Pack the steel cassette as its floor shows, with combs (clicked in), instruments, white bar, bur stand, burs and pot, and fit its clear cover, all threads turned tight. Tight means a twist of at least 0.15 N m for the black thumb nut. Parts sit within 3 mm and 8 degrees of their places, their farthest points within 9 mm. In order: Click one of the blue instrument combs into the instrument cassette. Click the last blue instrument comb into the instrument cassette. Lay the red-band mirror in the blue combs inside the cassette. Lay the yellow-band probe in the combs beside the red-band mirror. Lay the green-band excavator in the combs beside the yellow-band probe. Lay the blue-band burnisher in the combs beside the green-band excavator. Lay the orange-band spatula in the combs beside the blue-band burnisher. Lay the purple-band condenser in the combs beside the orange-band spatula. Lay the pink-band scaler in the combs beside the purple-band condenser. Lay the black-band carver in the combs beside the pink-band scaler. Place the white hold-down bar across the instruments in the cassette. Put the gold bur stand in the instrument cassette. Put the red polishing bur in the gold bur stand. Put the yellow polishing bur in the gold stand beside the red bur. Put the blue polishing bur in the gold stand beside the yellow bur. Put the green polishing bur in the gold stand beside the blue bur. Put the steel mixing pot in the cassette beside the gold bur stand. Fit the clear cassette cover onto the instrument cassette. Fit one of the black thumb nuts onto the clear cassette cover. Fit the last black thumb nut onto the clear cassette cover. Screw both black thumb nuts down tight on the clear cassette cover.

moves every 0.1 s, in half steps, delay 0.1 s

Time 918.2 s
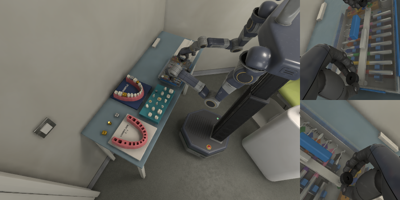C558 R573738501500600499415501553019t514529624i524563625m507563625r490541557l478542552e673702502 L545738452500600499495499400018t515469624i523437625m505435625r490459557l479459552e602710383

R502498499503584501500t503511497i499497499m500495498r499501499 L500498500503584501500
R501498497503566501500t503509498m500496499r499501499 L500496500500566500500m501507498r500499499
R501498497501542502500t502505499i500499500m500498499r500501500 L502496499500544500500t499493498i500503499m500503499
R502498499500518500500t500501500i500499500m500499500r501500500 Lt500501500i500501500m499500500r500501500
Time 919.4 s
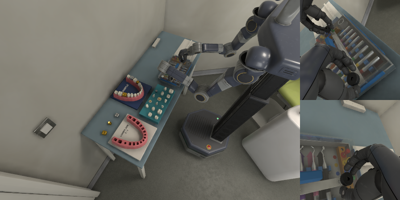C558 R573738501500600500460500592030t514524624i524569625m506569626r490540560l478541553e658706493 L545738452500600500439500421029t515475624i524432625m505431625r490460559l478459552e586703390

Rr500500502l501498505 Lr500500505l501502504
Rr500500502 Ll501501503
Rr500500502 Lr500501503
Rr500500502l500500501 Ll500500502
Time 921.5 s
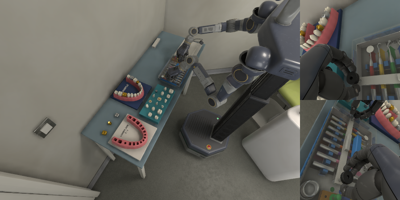C558 R573738501501600500442501419022t515528624i524567626m506565626r490540566l478539560e661678530 L545738452501600500600499499023t515472624i524434625m506434626r490460566l478461559e607710384

R503496498501482502500t501511497i499493498m500495498r500500497 L502498496500480500500t500493498i499502499m500505498r500499498l501499498
R505496497501522502500t501514496i499491497m500494497l501500497e518502502 L504498495500522500500t501490497i499503499m500506497r500500497
R505498497500560500500t501512497r500500497 L504500495500562500500t501489497i500505499m500508497r500500497l501499497
R505498497500588500500t502513496i499490497m500493497r500500497l501500497 L502498496499590498500t500489497i500506499r500500497
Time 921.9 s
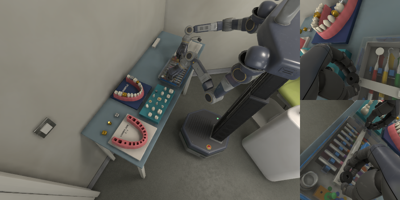C558 R572738501500600500455500411018t514531623i524566625m506563625r490540563l479539557e657677530 L545738452500600500599500517020t516470624i523435625m506435625r490460564l479461557e605709388

R503498498502596499500i499490498 L502498496502598499500t499488496m500509497r500500497l500500498
R502498496500592500500t504513497r500500497l500500498 L502498496503594501500t499487496i499507498m499510497r500500497l500500498
R502498496500588500500r500501497l500500498 L501498497501592502500r500500497l500499498
R501498494501588502500 L501498497500592500500r500499497l500499498
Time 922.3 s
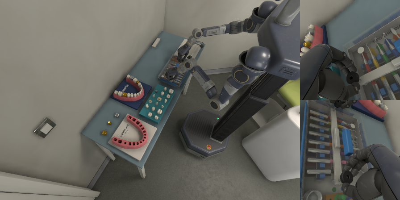C558 R573738501501600500410501457017t513532623i525565625m506564624r490540560l479539555e671682526 L545738452501600499587499451019t517469623i524436625m506435625r490460561l479460555e611711378

R501498494501590502500t505513496r500501498l500501498 L501498497502594499500r500499497l500499498
R499498496501596502500t505512496i498492498r500501498 L501498497502598499500
R498498497501604502500t505510497i498493498m499494498 L501498497503604501500
R498496497501604502500t505509497m499496499r500501499l500501499e451562395 L499498498503604501500t498487496r500499499l500499499
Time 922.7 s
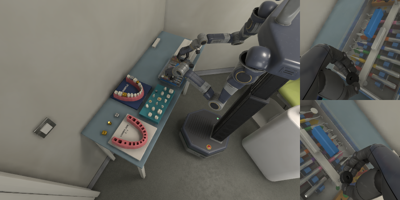C558 R573738501500600500403500524017t513531624i524565625m506563624r490541557l479540552e675697510 L545738452500600499534499406018t517469623i523437625m505436625r490459558l478459552e607711380

R499498496500598500500t505511497i499494498r499501499 L499498498502600499500
R499498496501592502500m500497499l500501499e428514469 L500498500502592499500
R499498496503576501500t505513496r500502499 L500498500500574500500t498486496i499505499r499499499
R498496497503554501500t503510498i499495499r500501500 L500498500500552500500t498489497i499504499m500506498r500499499
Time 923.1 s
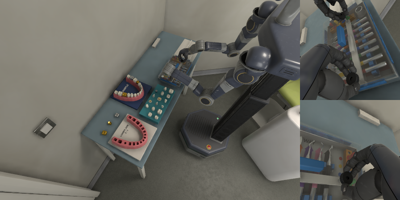C558 R573738501500600499444501583018t514530624i524564625m506562624r490542556l478541551e663706494 L545738452500600500461500408018t517470624i523437625m505436625r490458557l478458551e591706387

R499496498501514502500t501503500i500498500m500499500 L500498500501514502500t499496499i500501500m500502499
R499498498501476502500t500499500i500501500m500501500r500499500 L502498499501474502500t500501500i500499500m500499500r500501501
R502498499500442500500t501498500i500502500m500502500r500499500e550504495 L502498499498440501500t500502500i500498500m500498500
R501498497500420500500t501497500i500504500m500504500e564498505 L502500499498418501500t500503500i500496500m500497500
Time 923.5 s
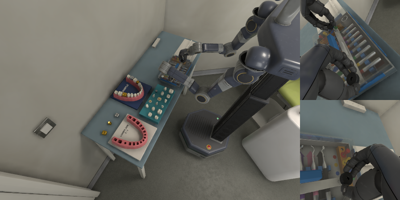C558 R573738501500600500456500590020t513529624i524565626m506562625r490543556l478541551e659706493 L545738451500600500449500414020t516471624i524437625m505435626r490458556l478458551e588705388

R499498498499406503500t500497500i500504500m500504500e564484534 L502500499500404500500m500497500
R500498500499396503500i500502500 L502500499501392502500i500498500
R503498501500394500500m500502500r500500501l500499501 L502500499499392503500t500502500m500498500r500500502l500501501
R503498501500402500500t500499500m500502500r500499502e518418616 L503498501500400500500i500498500r500500504l501502505
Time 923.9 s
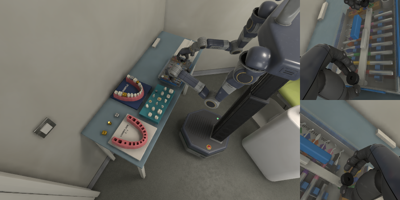C558 R572738500500600500409500541027t514525624i524569625m506567625r490542556l478541551e673703501 L545738451501600499517499401026t516474624i524433625m505431626r490459557l478458551e604710381

R503500501498408501500t501499500r500499504l501498505 L503498501500406500500t499502500r500501503
R501498502498410501500i500501500m500502500 L502500499500408500500r500500502l500500503
R498496501500410500500t501499500m501501501r500499506e460434563 L502500499501408502500m501500499r500500502l500500502
R497496499500408500500t500504500i500495500m501497501r500499506l500500505 L502500499498406501500t500496500i500504500m501506499r500501505l500501504
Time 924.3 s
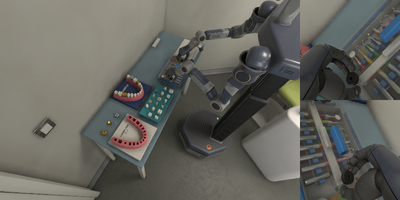C558 R573739501500600500404500471029t515525624i524569625m506569625r490541560l479539555e674684524 L546738452501600500578499438030t515475624i524431625m505430626r490459561l478460556e611711377

R498496497498404501500 L499498498498402501500m501505500r500501505
R498496497498408501500t500504500i500497500m500495500 L499498498501406502500m500499500
R498496497498426501500t501500500i500498499m500499499 L502498499500424500500t500497500i500498500m500498500
R501496497498454501500t501504499i499496499m500497499r500500499l501500499 L502498499500452500500i500501500m500503499
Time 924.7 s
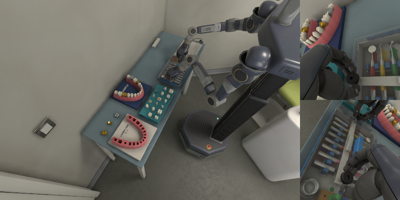C558 R573738501501600500445500416023t515528624i524566626m507566626r490540566l478539560e660677530 L545738452500600500600500504023t515472624i524434625m507434625r490460566l478461560e606710385

R503496498501494502500t501510497i499493498m500495498r500500497l501500497 L501498497500492500500t500491498i499504499m500508498r500500497l501500498
R503498498503532501500t501514496i499491498m499494498e528504503 L502498496500534500500t501486496i499509498m499510497
R503500498502568499500t501511497i499492498r500500497l501500497 L504498495500570500500r500500497l501499497
R503498498500588500500t502512497i499492498m500494498r500500497 L502498496500590500500t500486495i499507498m500509497r500500497
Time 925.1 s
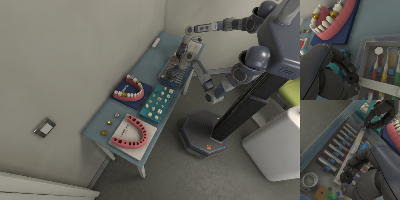C558 R572738501500600500452500412019t514531623i524565625m506564625r490540563l479539557e658677530 L545738452500600500599500513019t516469624i523436625m506435625r490460564l479461558e605709387

R503498498500592500500l501500498 L502498496500594500500t499486496r500500497l501500498
R502500496500590500500t503513496i498490497m500493497r500500497l500500498 L501498497502592499500r500500497l500500498
R501500494500588500500m499492497l500500498 L501498497502592499500t498487496r500500497l500500498
R501500494501588502500 L501498497503592501500
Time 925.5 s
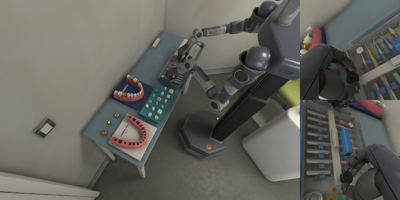C558 R573738501501600500408501461018t514531623i524565625m507564625r490540560l479539555e672682526 L545738452501600499585499448018t517469624i523436625m507435625r490460561l479460555e611711378

R499498496501590502500t503514496m500493498r500501498l500501498 L501498497503592501500r500499497l500499498
R499498496502596499500 L501498497502598499500e451494514
R498498497502602499500 L499500498500606500500
R498498497503602501500t504515496m500495498r499501499l500501499 L499498498503604501500r500499499l500499498
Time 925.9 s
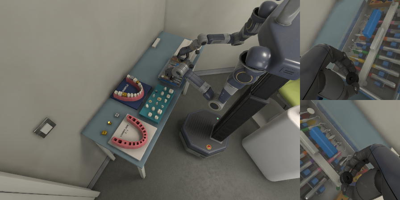C558 R573738501500600499404500528018t514530624i523564625m506563625r491540558l479540552e674698509 L546738452501600499531499405018t515469624i523437624m507435625r490459558l478459553e606711379

R501498497503596501500e436536434 L500498500503598501500
R501500497502588499500t504515496i499494499m500497499r500501499l500501499e428508483 L500498500500590500500
R501500497500572500500t504513496r500502499 L500498500500572500500i500505499r499499499
R499498498501550502500t503509498i500496499m500498499r500501500 L500498500500552500500t500490497i500503499m499505498
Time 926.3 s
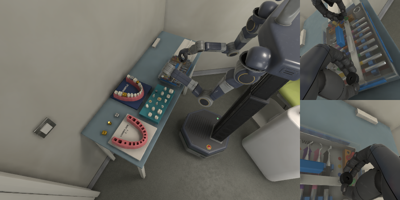C558 R573738501500600500447500585018t514530624i523563625m506562625r490541557l478541551e662706495 L545738451500600500458499409018t516469624i523437624m507436625r490459557l478458551e589706385

R499498498502526499500t501502499i500499499m500499499r500499500 L502498499500526500500t500498500i500501500m500501500r500500501
Rt500499500i500501500m500501500l500500501 Lt500501500i499499500m500499500r501501501
Rt501498500i500503500m500502500 Lt499502500i499498500m501498500
Rt501497500i500504500m500504500 L502498499500500500500t499503500i500497500m500496500
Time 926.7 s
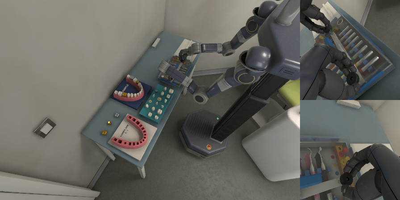C558 R572738501500600500468500595021t512528624i523564625m506563625r490541557l478541551e655705495 L545738451500600500438500422020t516471624i523436625m506435625r490458557l478458551e583703387

Rm500504500 Lt499503500i500497500
Rt501498500i500502500 Li500498500l500500501
Rt501499500i500502500m500502500r500499502l501499502 Lt500502500i500498500m500499500r499501504l500501501
Rm500502500r500499505l501498503 Lt500502500l501502505
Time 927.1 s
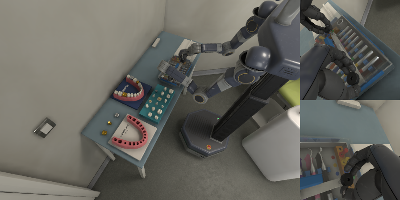C558 R572738501500600500468500595028t513525624i523568625m506567625r490541557l478541552e655705495 L545738451500600500438500422027t516474624i523433625m507431625r491459557l478458551e583703387

Rl500499502 Li501498500r499499505l500501503
Rt501499500i500501500r500500503l501498503 Lr500500505l500501502
Rr500500502l501498503 Lr500500504l501502503
Rr500500502 Lr500501503
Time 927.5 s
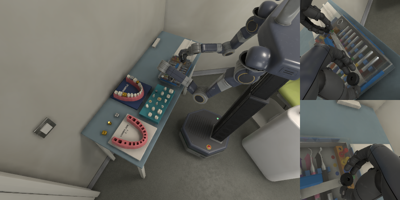C558 R572738501500600500468500595030t514524624i523569625m506569625r490540561l478540555e655705495 L545738451500600500438500422030t515476624i524431625m507431625r490459563l478460555e583703387

R502500499500496500500r500500502l500500502 L502500499500496500500
R503498498500484500500r500500502e515500504 L502500499500482500500r500500501l500500501
R504498499500464500500r500500502 L502498499500462500500
R503500501500436500500l500501501e560502503 L503498501501432502500l500499501
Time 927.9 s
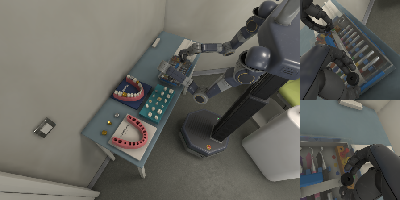C558 R572738500500600500463500593031t515524624i523570625m506569625r490540564l479538558e657705495 L545738451500600499442500418030t515476624i524430625m507431625r490460566l479462558e585704387

R503498501498414501500r500501501e571492520 L504498499501410502500
R504496499499404503500e566474552 L504498499500400500500l500499501
R503498501501404502500l500500501 L502500499500398500500
R503500501500404500500 L502500499500400500500l500500501
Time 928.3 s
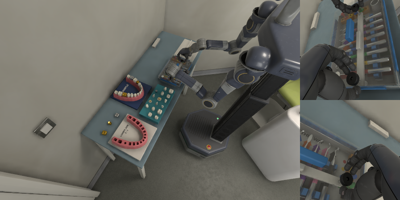C558 R573738500500600500417500556031t515524624i523570625m506569625r490540565l479539559e671703500 L545738451500600500501500400030t515476624i524430625m507431625r490460566l479461559e600709381

R502502499499404498500 L501500502500402500500
R500500500497408499500 L501500502500404500500
R500498500498412501500 L502498499499408503500
R499496503498416501500 L502498499499410503500
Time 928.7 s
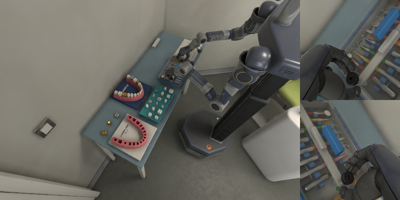C558 R573739501501600500401501488031t515524624i523570625m506569625r490540566l479539560e674687522 L545738452501600500569499427030t515476624i524430625m507431625r490460566l478461559e611711376

R498496501498416501500i500499500m500499500 L502500499500410500500t500499500m500502500
R497494499498412501500t500504500i500496500m500496500 L501500497500408500500t500496500i500503500m500505500
R498496497500408500500 L499498498500404500500m500505500
R498496497498420501500i500501500m500501500 L499498498500416500500t499496501i500504501m500504500
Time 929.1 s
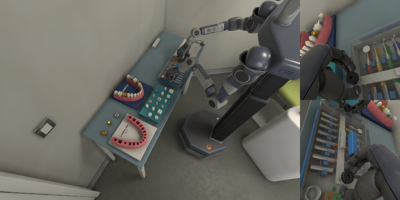C558 R573738501501600500428501431029t515524624i524569625m506568625r490540566l479539560e665675531 L546738452500600500599500487028t516475624i524431625m507432625r490460566l478461560e607711381

R501496497498442501500t500503500i500502500 L501498497500438500500t499497500i500503500m500500499
R502498496501478502500t500503500 L503498498500476500500t500499500i500499500m500502499
R502498496501516502500t500501500i500498500m500498500 L503498498500516500500t501493498i499502499m499506498r500500499l500500499
R502498496500552500500t500499500i500499500m500500501e544506501 L502500496499552498500t502488496i499504498m499509497r500500497l501500497
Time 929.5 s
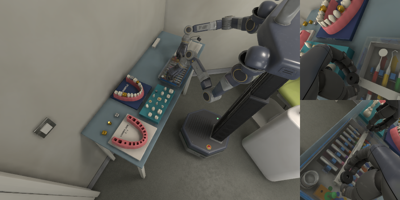C558 R572738501500600500463500407025t515529624i524569625m506569625r490540566l479539560e654674531 L545738452500600500595500531022t515471625i524435625m507433625r490460566l478461560e601708390

R503498498502580499500t500501500i500495500m500496500 L502500496499580498500t501490497i499504499m499507498
R503500498502590499500t500501500i500499500m500499500 L502498496500590500500i500504499m500508497r500500497l501499497
R502498496501586502500t501507498i499496499m500496498r500500499l500500498 L502498496503586501500t498490497r500500497l501499497
R501498497500582500500t501513496i499494498m500494497r500500497l501500497 L501498497503580501500t498488497i499506499m500509497
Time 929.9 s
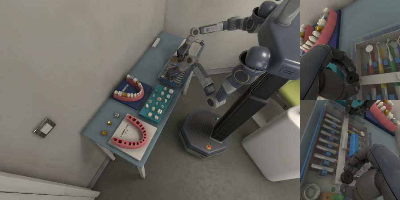C558 R573738501501600500421501438023t515529624i524567626m506567626r490540566l479539560e667676531 L546738452500600499598499479019t517469624i523435625m506435625r490460563l479461556e607711380

R501500497500580500500t501515496i499492498m500493497 L501498497500580500500t498487496i499507499m500510497r500500497l500500498
R501500497500582500500t502514496r500500497l501501497 L501498497500584500500t498486496l500500498
R499498498501586502500r499500497 L501500497502586499500r500499497l500500498
R497498499501596502500l500500498 L502500499502594499500t498487495i499505498l500499498e457496507
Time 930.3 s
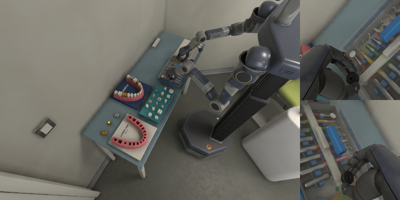C558 R573738501501600499400501495019t514532623i524566625m507565624r491540563l479539556e674685523 L545738452500600499567499426018t516469624i524436625m506435626r490460560l479460553e610711376

R497498499502608499500t503514496r500500497l500500498 L502500499502608499500t498488497i499503499m500508497r500499498
R497498499502612499500m499495499l500500498 L499500498502612499500t499490497i500502499r500499498
R500500500502606499500e426536434 L499498498503604501500t500489497l500499499
R501500502502596499500t504517495m500496499r500501498l500501498e417506481 L500498500503594501500t500488496r499499499
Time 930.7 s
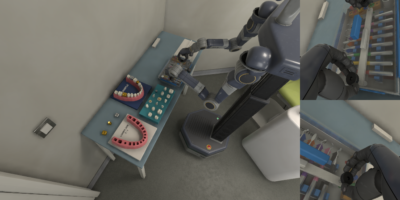C558 R573738500500600499425500566019t514530624i524564625m506564624r490540559l479540554e668703500 L545738452500600499497499400019t515470624i523437625m506436626r490459557l479459552e597709380

R501498502502578499500 L500498500500578500500i499503499r499499499e425470517
R501498502502556499500t503512497i499496499m500497499 L500498500500554500500t499490497m500506497
R501498502502516499500t501504499i500499500m500499500r500500501l500499501 L503498501500514500500t499497500i500501500m500502500r501500500
R503498501502474499500t500499500i500501500m500501500r500499501 L503498501500474500500t499501500i500499500m500499500
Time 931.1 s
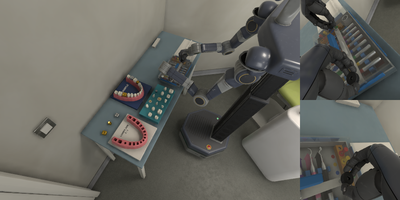C558 R572738500499600500474500597019t514530624i524564625m506564625r490541557l478541552e654704497 L545738451500600500443500418019t516469624i523436625m506435626r490458556l478458551e582703383

R504498502500438500500t500498500i500502500m500502500e558502507 L503498501498438501500t499502500i500498500m500498500
R503500501499412498500t500498500i500504500m500504500 L503500501498412501500t500503500i500496500m500497500
R503500501502398499500t500498500i500503500e576478545 L504500499500398500500t500503500i500496500m500497500
R503500501502392499500 L504500499501392502500i500498500
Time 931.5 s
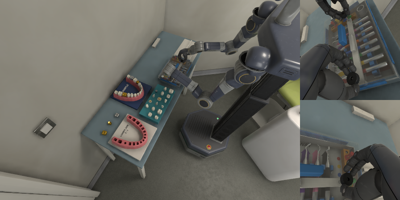C558 R572738500500600499438500579024t514527624i524567625m506566625r491540558l478540553e664705498 L545738452500600499480499402024t515472624i524434625m507433626r491458556l478458551e593708380

R506502501499394498500e548428603 L503498501499396503500t500502500m500498500r499501502l500501501
R504502499497402499500 L501498502498404501500t500502500r499501504l500501503
R503502501499408498500t500499500r500500502l500500503 L501500502500410500500i500499500l500502506
R503500501500414500500t500498500i500501500m500501500 L502500499501416502500m500500499r500501506
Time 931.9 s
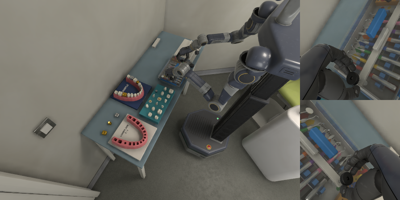C558 R573738500500600500401500513027t514526624i524568625m506568625r491540558l478540553e674691518 L545738452500600499554499416029t515475624i524432625m507430626r490459558l478459552e608711376

R501498502498420501500r500501504l501499503 L501498497501420502500
R498496501500422500500t501503500i500498500m500498500r500500506l501500504 L503500498500420500500t500498500i500501500m500504499r500500505l501500504
R497496499500418500500t501505500i500496500m500496500 L502500499500418500500t500496500i500503500m500505500r500500503
R499498498497414499500 L499498498500414500500t500496500e463492549
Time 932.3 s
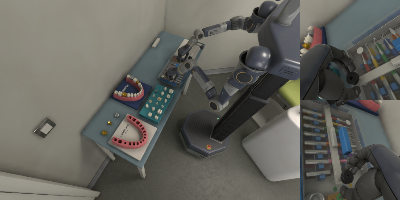C558 R573739501500600501412501452029t514525624i524569625m506569625r491540563l479539557e669673532 L546738452500600500593500464030t515475624i524431625m507431625r490460564l478461558e608711377

R499496498498416501500t501500500i499500500m500501500l500500501 L499498498500416500500t500496500i500503500m500499500
R501496497498428501500t500503499i500498499m500499499r499500499 L502498499500428500500i500503500
R502498496500448500500t501510497i499495498m500496498r499500497l500500498 L502498499500450500500t501500500i500499501m500502500
R502498496500488500500t501515496i499492498m500493498r500500497 L502498499500490500500t501494499i499501500m499506499r500500499l500500499
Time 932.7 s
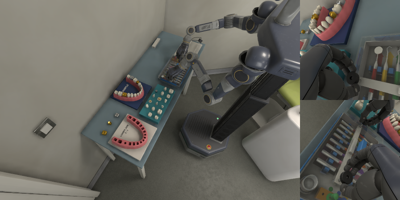C558 R572738501500600499454500411023t515529624i523567625m506567625r490540566l479539559e656672533 L545738452500600500597500523023t515471624i524435625m507432625r490460566l479461560e601709388

R503498498500528500500t501513496r500500497l501500497 L502498496500528500500t501490497i499503499m499508498r500500497l500500497
R503498498502562499500t501513496i499492498r500500497l501501498e553504503 L504500495500560500500t500494498i500502499m500504498l501500497
R503498498502580499500t502511497r500500497l501501498 L502500496500580500500t499494499i500502500m500505499r500500497
R502500496501584502500t502508498i500494499m500496499r500500497l500500498e560512493 L502498496500586500500t498492498i500504499m500506498r500500497l501499498
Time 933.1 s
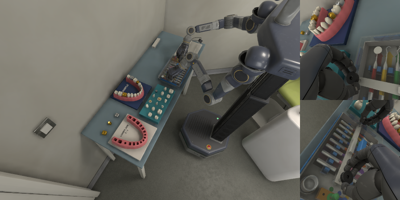C558 R573738501501600500442500419018t514532623i523566625m506565624r490540562l479540556e660672533 L545738452500600500600500508019t517469624i523435625m506434625r490460564l479461557e603710384

R502500496501582502500t502510497i499493498m500495498r500500497l500500498e551530480 L501498497500584500500t498491498i499505499m500508498l500500498
R502500496500580500500t503512496i499492498m500494498l500500498 L501500497502582499500t498489497i499506498m500509497r500500497l500500498
R501500497500580500500t503513496r500501498l500501498e530560455 L501500497503582501500t499487496r500500497l500500498
R499500496500584500500t503514496i499492498r500501498l500501498 L501498497503584501500t499486495i499506498m500510496l500499498
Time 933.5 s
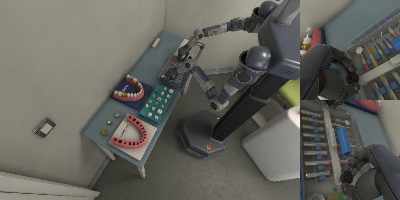C558 R573738501500600500405500468018t514532623i524566625m506564624r490540559l479540553e672678529 L546738452500600499585499448019t516469624i523436625m506435625r490460561l479460555e609711376

R499498496502588499500 L501498497502586499500r500499498l500499498
R498498497502598499500 L499500498500596500500r500499498l500499498e450492505
R499498498503610501500t504515495r500501499l500501499 L499500498501610502500
R499498498503610501500e438564402 L499498498503610501500t500487496i500503500m500507498r500499499l500499498
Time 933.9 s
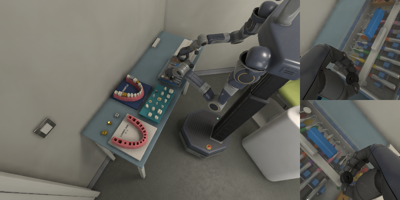C558 R573738501500600499410501543018t514531624i524564625m506563624r490541557l478541552e671700505 L545738452500600499525499403018t516469624i523437624m507435625r490459557l478459552e601710377

R499500498502604499500 L500498500502602499500t499485495i500504499m499508497
R500500500502592499500t505516495r499502500e418510471 L500498500502592499500r499499499
R500498500502574499500 L500498500502574499500r499499499
R500498500502554499500t503511497i499496499m500497499r500501500 L501498502500554500500t499490497i499503499m500506498
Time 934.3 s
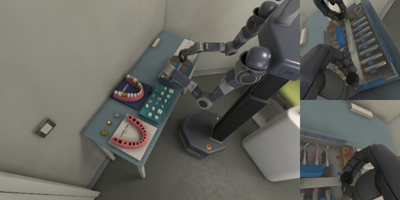C558 R573738500500600499456501590018t514530624i524564625m506563624r490542556l478542551e659705496 L545738451500600500459500409018t516469624i524436625m506435625r490458557l478458551e587705380

R500498500502528499500t501503500i500499500m500499500r501499500 L501498502500528500500t500498500i500501500m500501500r501500500
Rt500499500i500501500m500501500 Lt500501500i500499500m500499500r501501501
R500498500500500500500t500498500i500502500m500502500r500499500 Lt499503500i500498500m500498500
Rt500497500i500504500m500504500 L503498501t499503500i500497500m500496500
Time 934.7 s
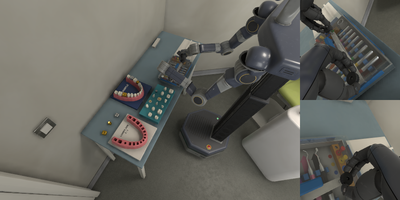C558 R573738500500600500480500598020t513529624i524565625m506564624r491542556l478542551e652704496 L545738451500600501438501422020t517470624i524435625m506434626r491458556l478458550e580702383

R502500499i500503500 Lt499503500i500497500
Ri500501500 Li500499500
Rt501499500r500499501l500499501 Lt499502500i500499500r500501502l500500502
Rt501498500i500501500m500501500r500500504 Lt499502500i500499500r499501506l500501503
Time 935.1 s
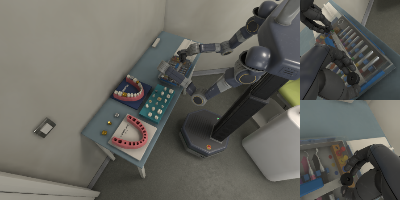C558 R572738501500600500479500598027t513526624i524568625m506567624r490542556l478542551e652704496 L545738452500600501438501421027t516473624i524432625m506431626r491459557l478458550e580702383

Rt501498500m500502500r500499504l501498505 Li500498500l501502506
Rr500499507l501499503 Ll500501503
Rt501499500l501499506 Lr500500502l501502503
Rm500501500r500500504l500499504 Lr500500502l501502503
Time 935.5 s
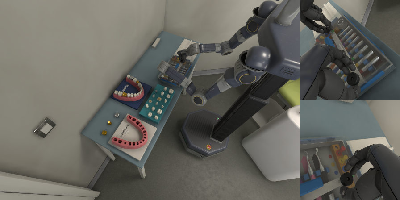C558 R572738500500600500479500598030t514524624i524569625m506569624r490540561l479540555e652704496 L545738452500600501438501421030t515475624i524431625m506430626r490460563l478460556e580702383

R502498499500496500500m500500501l500499504 L502500499498496501500t500501501r500500502
R502498499500480500500m500500501r500500501 L502498499498486501500r500500502l500500502
R503500501500458500500i500501500e540506502 L502498499500472500500t500501500
R504500499500432500500e565506504 L503498498500454500500l500499501
